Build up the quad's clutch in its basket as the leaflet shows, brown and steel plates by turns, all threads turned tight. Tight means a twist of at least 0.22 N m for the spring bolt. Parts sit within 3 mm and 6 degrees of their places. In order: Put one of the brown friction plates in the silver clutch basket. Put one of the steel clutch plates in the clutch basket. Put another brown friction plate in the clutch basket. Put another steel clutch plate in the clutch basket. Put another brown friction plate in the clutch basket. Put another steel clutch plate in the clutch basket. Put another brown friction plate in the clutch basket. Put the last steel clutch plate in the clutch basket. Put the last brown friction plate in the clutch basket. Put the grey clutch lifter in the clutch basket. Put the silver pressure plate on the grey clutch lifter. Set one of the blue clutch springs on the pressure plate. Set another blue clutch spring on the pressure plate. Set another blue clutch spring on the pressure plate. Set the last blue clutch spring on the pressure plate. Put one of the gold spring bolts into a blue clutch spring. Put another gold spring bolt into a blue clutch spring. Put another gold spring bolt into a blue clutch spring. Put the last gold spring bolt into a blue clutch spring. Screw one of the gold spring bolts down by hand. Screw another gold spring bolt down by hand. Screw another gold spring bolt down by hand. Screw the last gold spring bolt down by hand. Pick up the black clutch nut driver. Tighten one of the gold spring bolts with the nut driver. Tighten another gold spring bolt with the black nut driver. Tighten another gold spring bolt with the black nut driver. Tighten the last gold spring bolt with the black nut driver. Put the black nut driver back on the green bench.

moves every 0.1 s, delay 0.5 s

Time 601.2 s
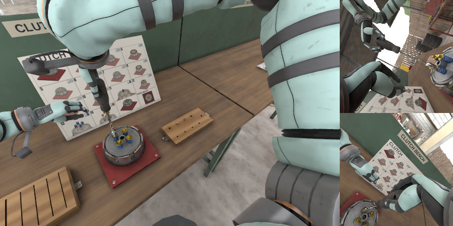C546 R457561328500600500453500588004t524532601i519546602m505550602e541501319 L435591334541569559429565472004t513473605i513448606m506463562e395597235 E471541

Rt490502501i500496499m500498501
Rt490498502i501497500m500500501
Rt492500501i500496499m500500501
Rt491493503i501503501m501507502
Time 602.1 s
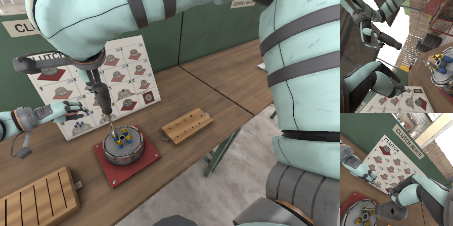C546 R457561327500600500463500593000t524541599i519543604m505540602e539499317 L435591334541569559430565472004t513473605i513448606m506463562e395597235 E471541

Rt492474496
Rt492476495
Rt492477495
Rt492477495
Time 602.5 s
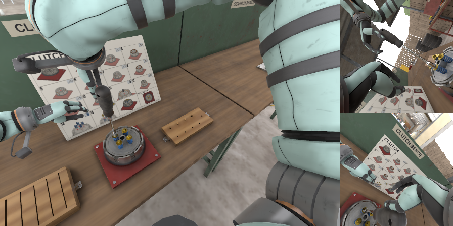C546 R457561328500600500463500593040t518517605i521569606m506569606e539499317 L435591334541569559430565472004t513473605i513448606m506463562e395597235 E471541

R505497496t493487497
Rt501508502
R500499502t504514504
Rt504513503
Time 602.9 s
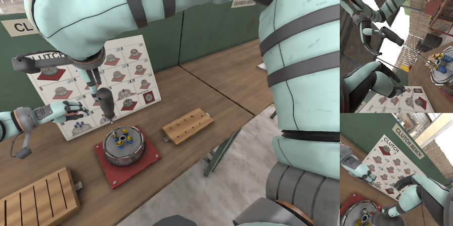C546 R457561327500600500463500593056t516507605i520575606m506576605e539499316 L435591333541569559430565472004t513473605i513448606m506463562e396597234 E471541

hold
R502497498
hold
R502497499
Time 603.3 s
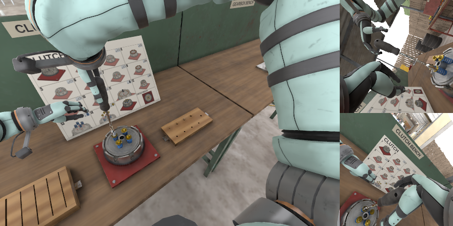C545 R457561328500600500463500593070t509493602i520576605m506576605e538499318 L435590334541569559429565473004t513473605i513448606m506463562e394598236 E471541

hold
hold
hold
hold
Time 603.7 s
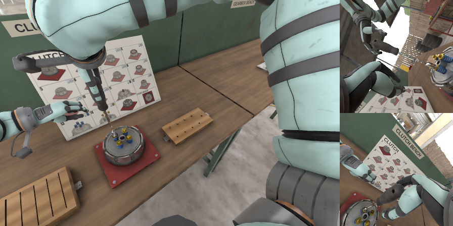C546 R458561327500600500463500593061t512503605i520576606m506576605e539499317 L435591334541569559430565472004t513473605i513448606m506463562e395597235 E471541

hold
hold
hold
hold
